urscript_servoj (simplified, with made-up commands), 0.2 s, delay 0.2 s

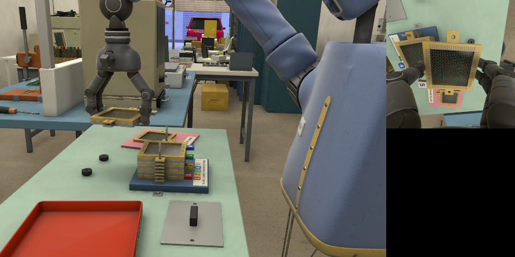R joints 142 19 -120 113 -61 42 -163, 632 -11 157, -1 1 -100, 97 -25 -1, 106, tips 0 -65 177, 15 64 178, -15 64 179. Torso joints 462. Base. Camera 455 829 379, -1 -96 -29, -100 0 3
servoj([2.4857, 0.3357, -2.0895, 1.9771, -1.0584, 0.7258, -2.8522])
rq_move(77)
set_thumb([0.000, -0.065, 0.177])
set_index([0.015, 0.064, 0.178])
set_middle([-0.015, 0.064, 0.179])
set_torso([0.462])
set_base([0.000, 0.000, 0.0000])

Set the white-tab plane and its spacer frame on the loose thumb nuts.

servoj([2.4337, 0.3116, -2.1553, 1.8439, -1.0849, 0.7077, -2.8762])
rq_move(102)
set_thumb([0.000, -0.032, 0.174])
set_index([0.015, 0.037, 0.178])
set_middle([-0.015, 0.038, 0.178])
